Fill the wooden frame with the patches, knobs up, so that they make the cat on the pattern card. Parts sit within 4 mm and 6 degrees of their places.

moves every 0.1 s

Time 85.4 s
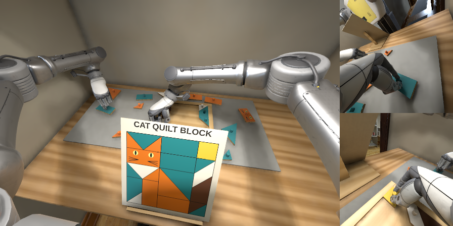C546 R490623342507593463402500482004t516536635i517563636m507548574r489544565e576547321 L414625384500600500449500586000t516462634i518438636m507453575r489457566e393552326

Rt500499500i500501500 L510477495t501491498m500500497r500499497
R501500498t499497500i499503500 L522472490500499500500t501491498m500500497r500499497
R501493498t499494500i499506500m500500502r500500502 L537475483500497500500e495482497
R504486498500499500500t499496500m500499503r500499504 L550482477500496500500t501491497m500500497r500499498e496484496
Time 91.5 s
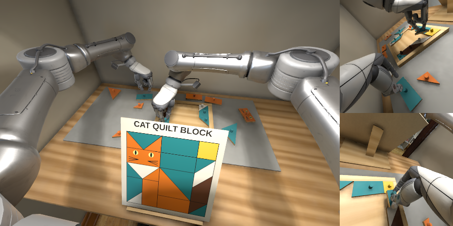C546 R495614352500600499428499431000t517539635i518562636m507548568r488547560e577544320 L465617410501600499402501519011t515469634i517430636m507453580r489457571e417550337

R501500499 L493511511501496501500
hold
L501501498
hold
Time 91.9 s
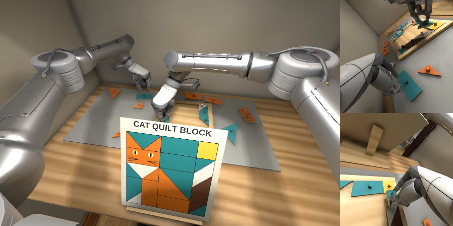C546 R494614352500600500428500431000t517539635i518562636m507548568r488547560e577543320 L463620413501600499401501516011t515469634i517430636m507453580r489457571e421552338

hold
hold
R502501499 L502500497
R503500499
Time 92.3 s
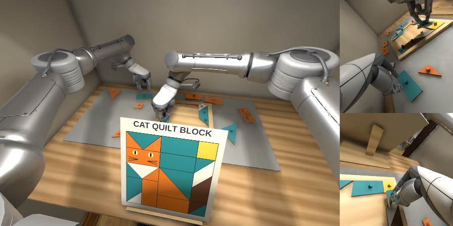C546 R494614352500600500428500431000t517539635i518562636m507548568r488547560e577544320 L463620413500600500401500516011t515469634i517430636m507453580r489457571e421552338

L501499497
hold
hold
hold
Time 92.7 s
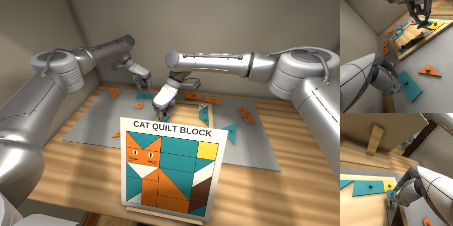C546 R495614352500600500428500431000t517539635i518562636m507548568r488547560e577544320 L463620413500600500401500516011t515469634i517430636m507453580r489457571e420552338

R500508498500502500500 L500508493
R500515498500503500500 L499515489t500498500i500503500
R500516499500502500500 L498515491t501495500i500506500
R500513499 L499511496t501495500i501506500
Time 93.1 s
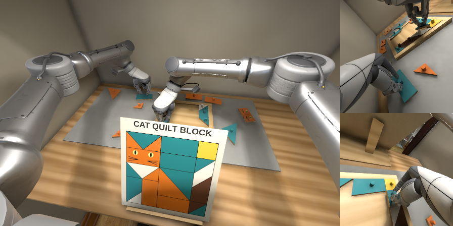C546 R495620352500600500426500433000t517539635i518562636m507548568r488547560e577546320 L463625411500600500401500516006t516465634i517434636m507453580r489457571e417554337

R501510498 L501508497t501495500i501507500
R501507498 L502504497t501495500i501506500
R498504498 L501501498t500498500i500506500
R496502498 Lt500496498i500504498
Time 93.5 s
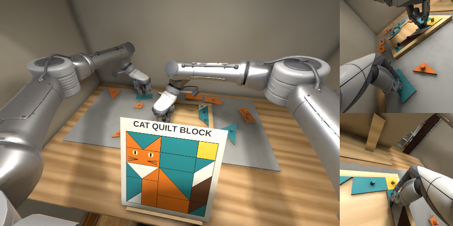C546 R494622352500600500426500433000t517539635i518562636m507548568r488547560e577549321 L463626411500600500401500516001t516463635i517438637m507453580r489457571e417555337

R496501498 L501501498t501492497i501508496m500500497r500499498
R497502498t501507498i501491497 Lt501490497i502509496r500500497
Rt500502499i500497499 Lt501490497m500500496r500500497
R501502499t500499500i500501500 L501499498t500491498m500500497r500500497
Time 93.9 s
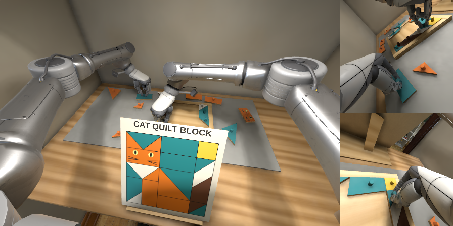C546 R493623351500600500426500433002t516537635i517562636m507548568r488547560e576549321 L463627411500600500401500516001t516463634i518439635m507453576r489457568e417555337

L501493498t501491498m500500497r500500497
Ri500501500 L501485498t501491497m500500497r500500497e503490501
Rt500499500i500501500 L502477497e501484501
R501500498t500497500i500504500 L504472496t501492497m500500497r500499497
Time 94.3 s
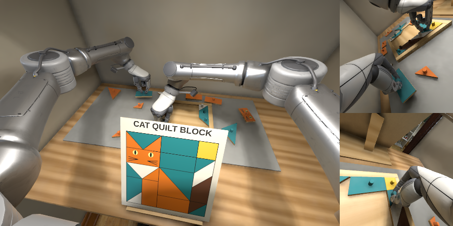C546 R493623351500600500426500433003t516536635i517563636m507548568r488547560e576549321 L463619410500600500401500516000t516462634i518439636m507452573r489456564e416551337

R501494498t499493499i499508499m500500502r500499503e498494501 L508474492500501500500
R503487499i499508499m500500505r501497506e500490500 L513481485500502500500t501492498m500500497r500499497
R515483500t500498500i499504500m500497506r501497507e510488498 L520490473500503500500
R529484499m499499507r500498507 L529497462500504500500t501491498m500500497r500499498
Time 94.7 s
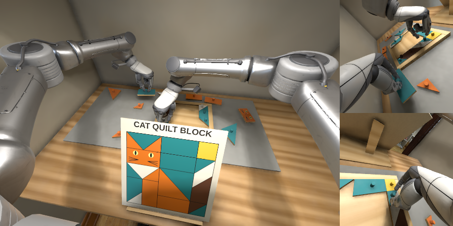C546 R497618352500600500426500433012t515531634i516571636m507546573r489544567e578545320 L470613402500600500402500519001t516462634i518439635m507452570r489455561e410544334

R545489497500504500500i500498500 L537499454500504500500
R556496496500507500500m500501504r500500503e548493485 L541499450500504500500e491488495
R561501496500509500500e549494481 L542500449499505499500t501491497m500499499r499499500e498488498
R561501496499509500500m500500502e547495478 L541500449499505499500
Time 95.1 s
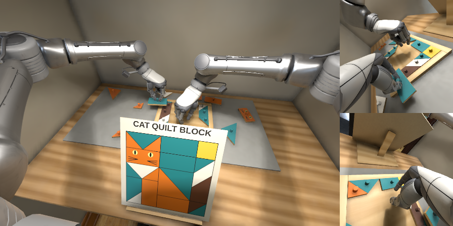C546 R521615351499600501419500442011t515532634i517570636m507547578r489543571e598542314 L487612381500600500403500526001t516462634i518439636m507452568r489454560e404539332

R562501496499509500500m500500502e545497476 L540501449500505500500
R562501496499509500500e543497473 L541500449500505499500
R562501496500509499500e539496472 L541500449499505499500
R561501496500509499500e535498472 L537501453499505499500
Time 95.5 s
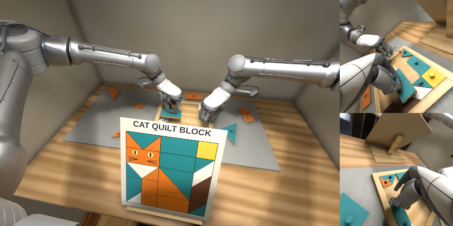C546 R547616349499600501412500453010t515531634i517570636m507546580r489543571e618540301 L504612360500600500406500533001t516462634i518439636m507451568r488454560e407533333

R560501496499509500500e532498471 L528504464500504499500
R556502496499509500500e527498473 L518508476
R542509497500507499500e517502483 L508506488500501500500
R526514498500504499500
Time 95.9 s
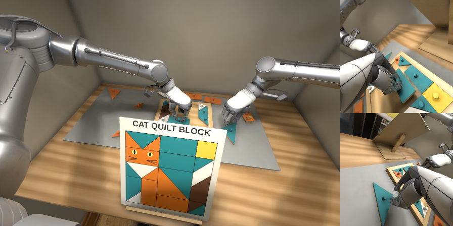C546 R568618348499600500407499464010t515531634i517570636m507546580r489543571e630539289 L510614351499600500407499536001t516462634i518439636m507451568r488454560e412531335

R512511499
L499500500
L499500499500500499500
hold
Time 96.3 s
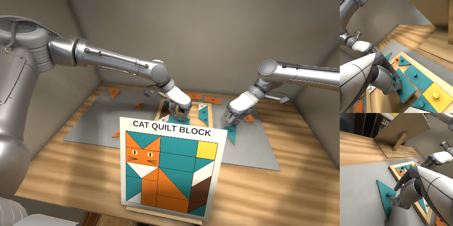C546 R571619348499600500407499464010t515531634i517570636m507546580r489543571e631541288 L511614351500600500407500536001t516462634i518439636m507451568r488454560e412532334

hold
hold
L499501500
R498500499 L498501501
R497500499 L498501500
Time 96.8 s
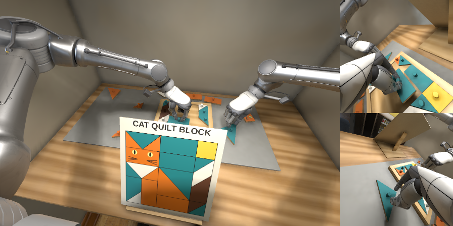C546 R570619348499600500407499464010t515531634i517570636m507546580r489543571e631540288 L510614352500600500407500536001t516462634i518439636m507451568r488454560e412532334

hold
hold
R500502499 L499501499
R500508495 L499507500500499500500
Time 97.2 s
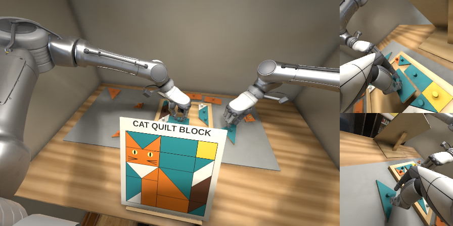C546 R570620348499600500407500464010t515531634i517570636m507546580r489543571e631541288 L510615352500600500407500536001t516462634i518439636m507451568r488454560e412532334

R500513492t501502500i500498500 L498513500499498499500
R500514494t501506500i500494500 L498515499
R500512497 L498514499
R499509498t501505500i501494500 L499511499
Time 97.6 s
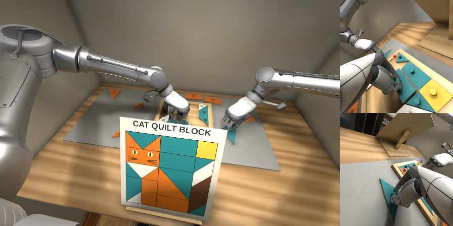C546 R570625346499600500407499464003t516537635i517564636m507547580r489543571e632543288 L509621352501600499406501534001t516462634i518439636m507451568r488454560e411536335

R499505499t501505500i501494500 L500507499
Rt500500499 L498504498
R500501499t500504498i500495498 L497503497
Rt501509497i501491496m500500497r500500497 L497502498
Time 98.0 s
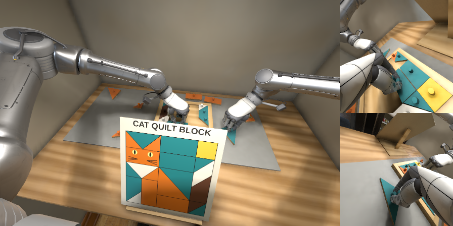C546 R570626346499600500407499464001t516537634i517561636m507547580r489543571e632544288 L509623351501600499406501534001t516462634i518439636m507451568r488454560e411537335

Rt501511497 L498501499t501494498i501507498
Rt501510497m500500496r500500497 L499501499t500498499i500502499
R499499499t500509498m500500497r500500497 L499502499t500501500i500499500
R499493499t500508498m500500497r500500497 L499502499
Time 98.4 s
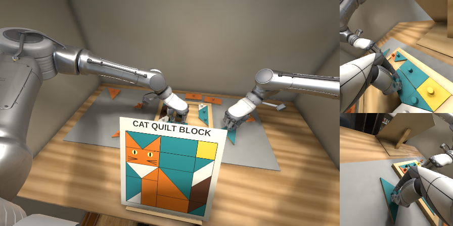C546 R570626346499600500407499464000t517538634i517562635m507547575r489543566e632544288 L509623351501600499406501534003t516463634i518437636m507451568r488454560e411538335

R499486499t500508498m500500497r500500497e499490500 Lt500501500
R499478499t500508497m500500497r500501497e498485501 Lt500501500i500499500
R498473500500499500500 L499500499t500503500i500497500
R491475502500495500500t500508498m500500497r500501497 L499494499t499505500i499493499m500501503r500501503
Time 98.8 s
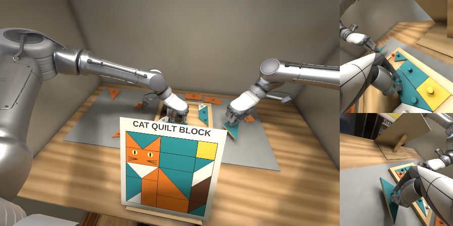C546 R570616346499600501407500463000t517538634i517562635m507547572r489544563e632539287 L508623352501600499406501534006t516466634i518435636m507451568r488454560e411538335

R481482505500491500500 L499487499m500501505r501502506
R466492510499485500500t500509498m500500497r500501498 L493483498499506501500t500502500i499496500m500501508r501503507
R452497514500479499500e457507543 L484484497498513503500m500501506r500501506
R441500518500474499500t500509497m500501498r500502499e443508548 L464492496495522504500m500499504r500500505e493506498
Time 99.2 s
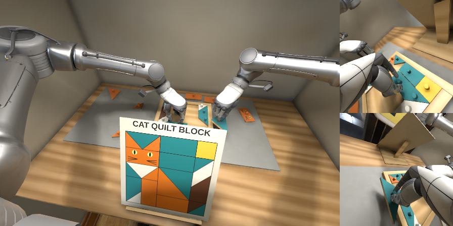C546 R553613351500600500420500440000t517538634i517562635m507547569r489545561e621540298 L503616351498600498412499547011t515469634i517429635m507453576r489456569e409536334

R436500519500471500500e432510549 L446498493492529506500m500500502r500500503e492510498
R434500519500470500500e423511544 L438500491491533507500m500500502e492510498
R434500519501470500500t500508498m500501500e416511538 L436500489491535509500m500500502e496507499
R436501518501471500500e410511529 L437501489492535510500m500500502e501501501
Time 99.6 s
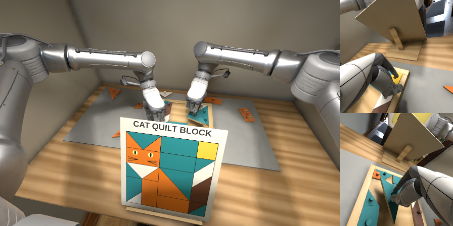C546 R526612360499600499454499411001t517538634i517562635m507549568r489547560e590544317 L477616347485598490444500583011t515469634i517430635m507453578r489457571e404539332

R440502517501472499500e407511520 L437501489493535511500m500500502e501498500
R455504512502479499500e423510510 L439501489495534512500e496498498
R472507507502487500500e446509503 L443502489497532512500e494497497
R488506503501493500500 L457508491498524511500e496501498
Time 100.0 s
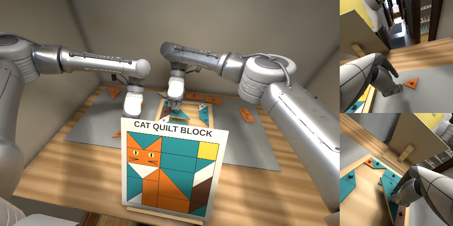C546 R508614365499600499481499402001t517538634i517562635m507549568r489547560e560548322 L451617343468595496488500599011t515469634i517430635m507453580r489457571e401538330

L473514493499516508500e499505500
L487511496
L496504498500503502500
L500501499
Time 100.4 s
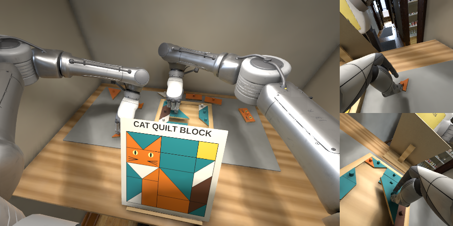C546 R508615366500600499481499402001t517538634i517562635m507549568r489547560e557549322 L445620342463593499499500600011t515469634i517430635m507453580r489457571e399540330

Rt500508497
Rt500508497
Rt500508497
R502500498t500508498 L502500499
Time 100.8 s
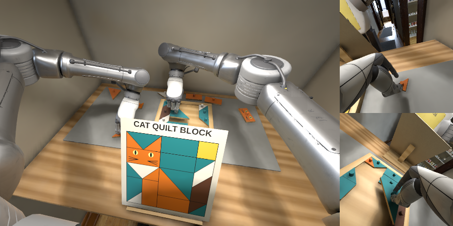C546 R508615366500600499481499402001t517538634i517562635m507549568r489547560e557549322 L445620342463593499499500600011t515469634i517430635m507453580r489457571e400540330

R503500498t500508498
Rt500508498
Rt500508498 L501500498
Rt500508498
Rt500508497
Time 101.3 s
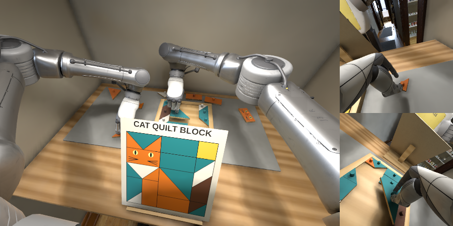C546 R508615366500600499481499402001t517538634i517562635m507549568r489547560e557549322 L445620342463593499499500600011t515469634i517430635m507453580r489457571e400540330

R500503498t500508497 L499504499
R500509498501499500500t500508497 L494511498
R499513499t500508498 L492515498t501498500i500503500
R499514499500499501500t500508498 L495514498t501496500i500505500
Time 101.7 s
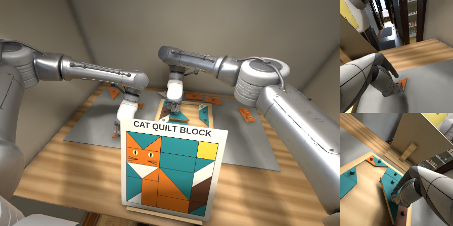C546 R508618366500600500482500402001t517538634i517562635m507549568r489547560e556551322 L443624342463593499499500600010t516468634i517430635m507453580r489457571e399542329

R501512499t500508498 L499510499i500505500
R501509498t500508498 L501506499t500497500i500505500
R500506497t500508498 L501503499t500497500i500505500
R499503496t500508498 L501502498i501505500
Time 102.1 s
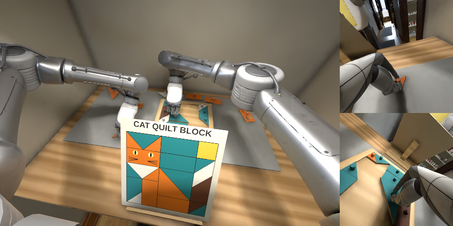C546 R508622366499600500483499402001t517538634i517562635m507549568r489547560e556554322 L443627342463593499499500600003t516464634i517437636m507453580r489457571e399544330

R498501496t500508498 Lt501497500
R499501496t500508497 Lt500498499i501504498
R500502497t500505499i501495499 Lt501493498i501507497m500500497r500500498
R501502498t500501500i500499500 Lt501492498i501508497r500500497
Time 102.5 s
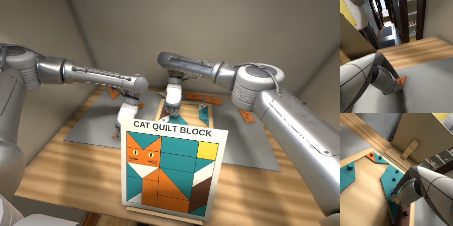C546 R507623365499600500483500402001t517538634i517562636m507549568r489547560e556554322 L443627342463593500499500600002t516464634i518439635m507453579r489457570e399544330

Rt500499500i500501500 L500498499t501493498i501506498m500500496r500500497
R500501498 L500491499t501493498i501507498m500500497r500500497
Rt500499500 L501482499t500496499i500504499m500500497r500500497
R501500498t500499500i500501500 L502474500t500497499i500503499m500500497r500500497
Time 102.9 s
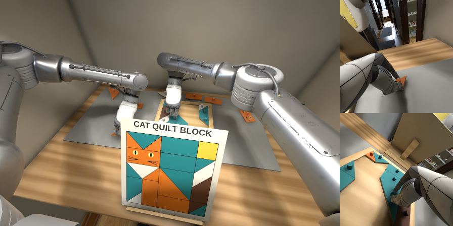C546 R507623365499600500483499401003t516537634i517563636m507549568r489547560e556554322 L443623342463593500499500600001t516463634i517438635m507453575r489456566e398542329

R502497498t499496500i499504500 L505473500r500499498e502483499
R502490498t499495500i499506500m500498504r500498505 L507478499500499500500e505486501
R505485503500503500500m500499504r500497507 L512486499500498501500r500499500e508492503
R511483511501509502500m499499507r500497507 L518494499500496501500e514498507
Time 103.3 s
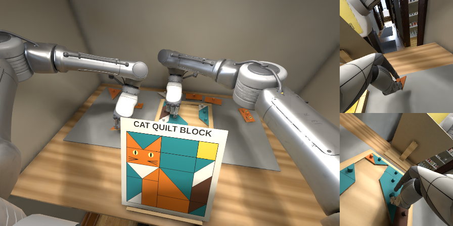C546 R508619366499600500481500402010t515532634i516568636m507547571r489545564e557552322 L446613342463593499498500600002t516464634i517438635m507453573r489455564e399536329

R519487522502517505500m499500504r500499506 L527499499500495500500m500500501r500500501e519503510
R526494533503525508500 L538500498500494500500e527502513
R529499540504531509500m500500502r500500503 L550501498500492500500
R529501542506533509500m500500502e516501499 L560501498500489500500
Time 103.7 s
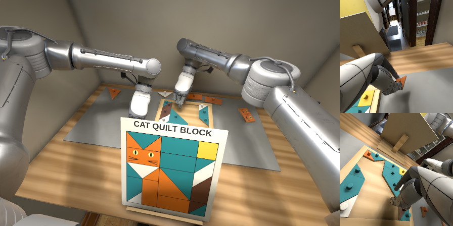C546 R517615380491599505449500414011t515531634i516570636m507547575r489544570e564552322 L462613342462593496488500599002t516463634i517438635m507453574r489455565e410537334

R529501543508534509500m500500502 L566500497500488499500
R529501542509534508500m500500502 L569500497500488499500t501495499i501505499m500500499r500500499e549508513
R528501541510534507500m500500502 L570501497500488499500t501494498i501506498m500500498e551507510
R526500540511533505500m500500502 L570501497500488499500t501493498i501507498m500500497r500499498e552507507
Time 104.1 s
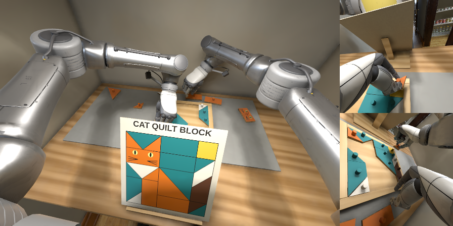C546 R528616399487596523413500450011t515531634i516570636m507547578r489543571e575552321 L491613341463592488471500596001t516463634i517439635m507453573r489455564e431540339

R523504535510529504500m500500502 L569500498501488499500t501492498i501508498r500499498e552507504
R515511524508521503500 L566501498501488499500t501492498i501507498m500499497r500499497e550509501
R508513514505512502500 L557503498501489499500t501492498e545509499
R503508505503505500500 L541506498501492499500t501492498m500499498r500499498e535507498
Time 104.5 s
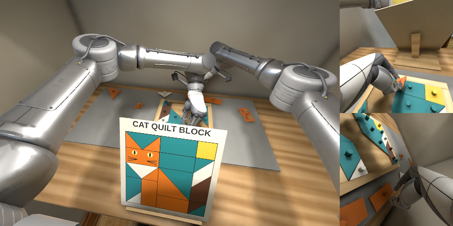C546 R535619412492593535402499480011t515531634i516570636m507547580r489543571e582554319 L519613340465592483455500589001t516463634i517439636m507452569r489454561e452543340

L523507498501496499500
L509504499
L501502499t501494498i501506498
Lt501497499i501504499m500501501r500501501
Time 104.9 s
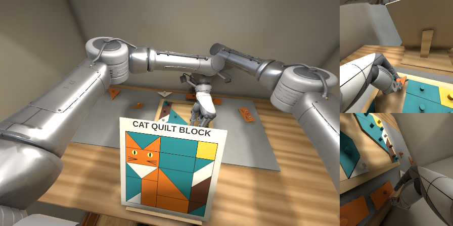C546 R536619412493593537402500481011t515531634i516570636m507547580r489543571e583554319 L525615339467592482452500588002t516463634i517439636m507451568r489453560e457544340

L498501499500499499500i500503499m500501502r500501503
Lm499501503
Lm499500503r500501503
L500500499
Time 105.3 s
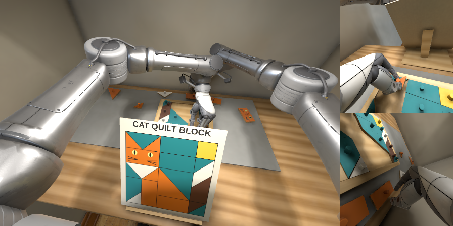C546 R536620412493593537402500481011t515531634i516570636m507547580r489543571e583554319 L525615339467593481451500587002t516463634i517438636m507452572r489455564e456544340

hold
R498500497
R497500497
hold
